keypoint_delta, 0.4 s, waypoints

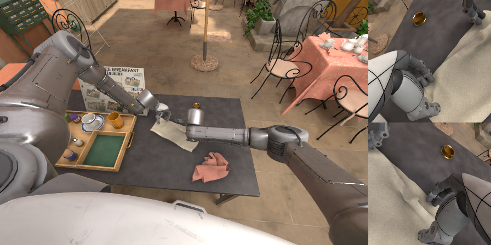R 47 727 436, -7 97 -25, 26 26 93, 59, tips 12 13 134, 26 88 135, 7 89 135, -11 43 71. L -136 726 530, -17 97 -19, -66 -26 -71, 43, tips 14 -21 134, 25 -80 135, 7 -80 135, -11 -44 71. Base. Head 14 54. Camera 1577, 0 82 58, 100 0 0

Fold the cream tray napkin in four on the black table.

R501500500499500496501502504t499500500i500500500m500501500r500500500 L500502500503502503497499497t500500500m500500500r500500499 B500500500
